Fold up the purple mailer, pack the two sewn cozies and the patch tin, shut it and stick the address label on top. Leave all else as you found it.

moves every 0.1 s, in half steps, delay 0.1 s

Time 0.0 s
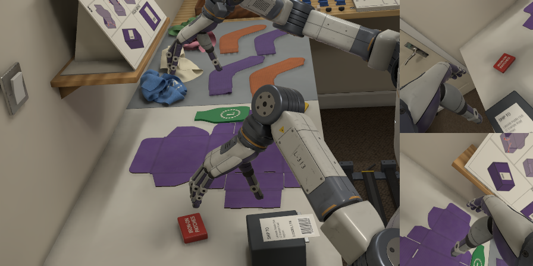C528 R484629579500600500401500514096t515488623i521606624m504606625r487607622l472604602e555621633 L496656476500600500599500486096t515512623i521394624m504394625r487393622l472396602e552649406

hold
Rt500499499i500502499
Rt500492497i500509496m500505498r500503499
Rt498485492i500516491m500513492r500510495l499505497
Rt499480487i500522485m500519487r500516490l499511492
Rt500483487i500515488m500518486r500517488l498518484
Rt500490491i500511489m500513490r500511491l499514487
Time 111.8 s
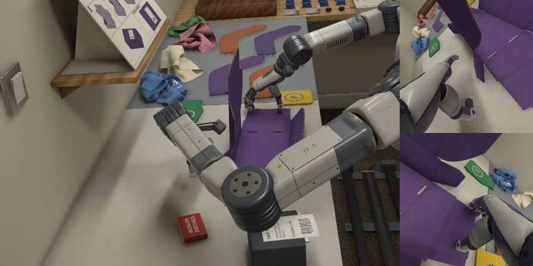C528 R533698652499600500403499524067t515509625i520588626m504593625r488590622l472591608e638637663 L478691553499600497474497403096t516482606i526357596m505346602r482355598l462377585e507650461

R521432420500490500500t503540491i500478498m500486499e507468505 L480482407502486501500
R531446390500486500500t499482500i500508499m500500501l501498501e501472503 L499472401504470501500
R538458377501484498500 L521458403507452503500
R528472410m500506500 L525466433506458500500
Rl500502500 L518480470
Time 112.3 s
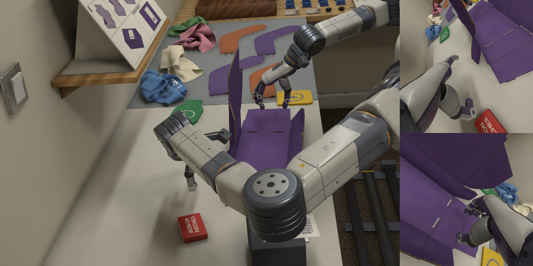C528 R540686630499600501401499515061t515511625i521587625m504588626r488590622l473590609e639632664 L478684532498600500497500400096t516482606i526357596m505346602r482355598l462377585e515640441

R500500494498498499500
hold
R499502502
hold
R502498494 L504496495500498500500
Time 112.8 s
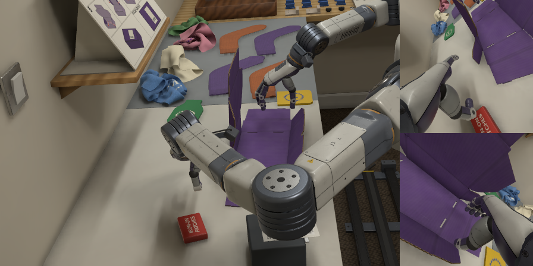C528 R541685627499600500401499514070t515504625i521589625m504589625r488590622l473590609e638631664 L479683531499600501502501400096t516482606i526357596m505346602r482355598l462377585e519635436

R507490477500498500500 L509488482502486501500
R516482451500494500500 L519478462504470501500
R531478418500490500500 L535462436506454502500
R540482400501488498500 L547450420507442503500
R534490404501488498500 L550446412509436504500
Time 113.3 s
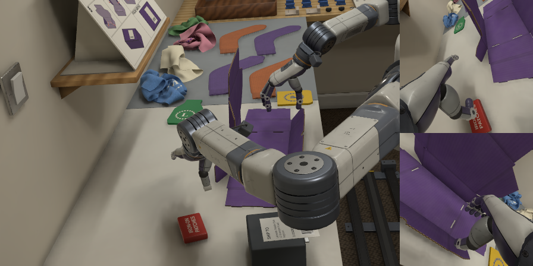C528 R545681616499600500400499510070t515504625i521589625m504589625r488590622l473590609e637631664 L484677522497600503525503403096t516482606i526357596m505346602r482355598l462377585e526625428

R524498424501492498500e466496494 L549448416510436502500
R512502457500496500500 L541456430508446501500
R504502484 L531466446506458500500
L518482468504476500500
hold
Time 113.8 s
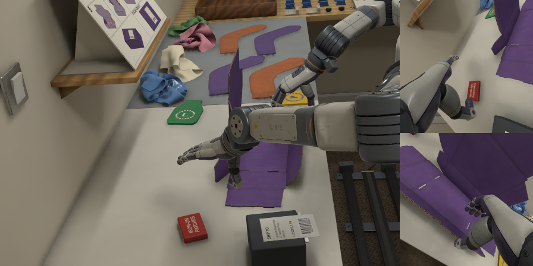C528 R549681603499600501400499505070t515504625i521589625m504589625r488590622l473590609e631630663 L494666505493599508565511425096t516482606i526357596m505346602r482355598l462377585e554594417

hold
hold
hold
hold
hold
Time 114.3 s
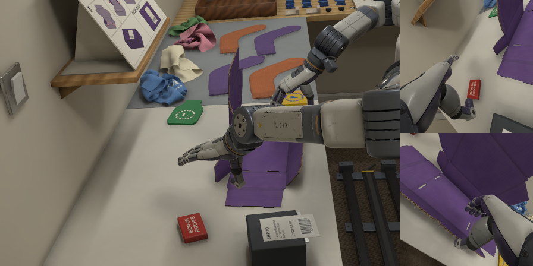C528 R549681603499600500400499505070t515504625i521589625m504589625r488590622l473590609e631630663 L495666504493599508566511426096t516482606i526357596m505346602r482355598l462377585e556593417

L501498498
R502500501 L501496496
hold
R502500501
hold
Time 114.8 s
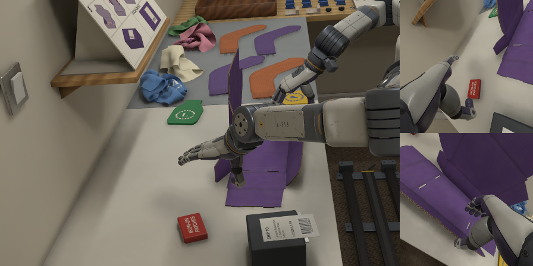C528 R549681603499600500400499505070t515504625i521589625m504589625r488590622l473590609e632630663 L495665503493599508566511426096t516482606i526357596m505346602r482355598l462377585e557592417

hold
R500516500
R500534500
R500552500
R500560500 L500500500
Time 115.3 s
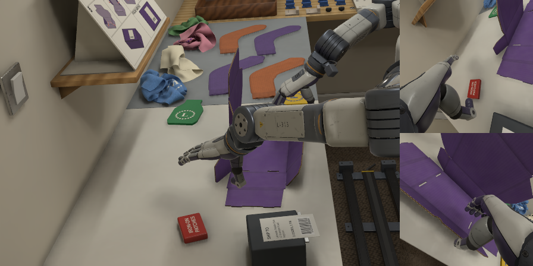C528 R549686603499600500400499505070t515504625i521589625m504589625r488590622l473590609e632634662 L495665503493599508566511426096t516482606i526357596m505346602r482355598l462377585e557592417

R501564498
R501558498
R500538500
R499516502500500500500
R500500500
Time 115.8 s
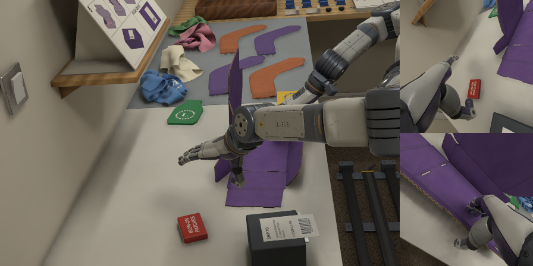C528 R549697603500600500400500505070t515504625i521589625m504589625r488590622l473590609e632641662 L495665503493599508566511426096t516482606i526357596m505346602r482355598l462377585e557592417

hold
hold
hold
Rt500505500i500494500m500495500r500496500l500496500
Rl500496500
R499500502499500502500i500494500m500495500r500496500l499497500
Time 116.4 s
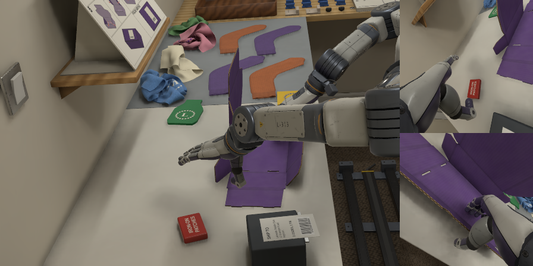C528 R549697603500600500400500505066t515506625i521587625m504587625r488588622l473587610e632641662 L495665503493599508566511426096t516482606i526357596m505346602r482355598l462377585e557592417

Rt500504500i500494500m500495500r500495500l499501499
R500500500t500504500i501495500m500495500r500495500l499503498
Rt500504500i501495500m500495500r500495500l499504498
R500500500501500503500t500504500i500495500m500495500r500495500l499508498
R500500500t500504500i500495500m500495500r500495500
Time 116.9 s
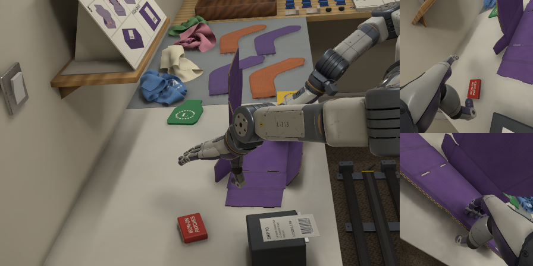C528 R549697603498600500400498505050t515513625i521578625m504578625r488580622l473584611e633641662 L495665503493599508566511426096t516482606i526357596m505346602r482355598l462377585e557592417

Rt500504500i500496500m500495500r500495500
Rt500504500i500496500m500495500r500495500
R498500499499500502500t500504500i500496500m500495500r500495500
Rt500504500i500496500m500495500r500495500
R500500500t500504500i500496500m500495500r500494500
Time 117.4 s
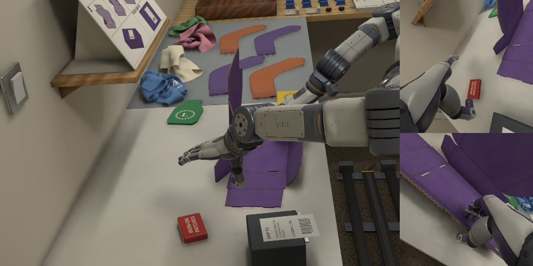C528 R549697603497600500400497505039t515518625i521572625m504571625r488573622l472590609e633641662 L495665503493599508566511426096t516482606i526357596m505346602r482355598l462377585e557592417

Rt500504500i500496500m500495500r500494500
R500500500501500503500t500504500i500496500m500495500r500494500
R500498500500500504500t500504500i500496500m500495500r500494500
R500498500500500506500t500505500i500496500m500495500r500494500e506494502
R499496502500500506500t500505500i500496500m500495500r500494500e507494503
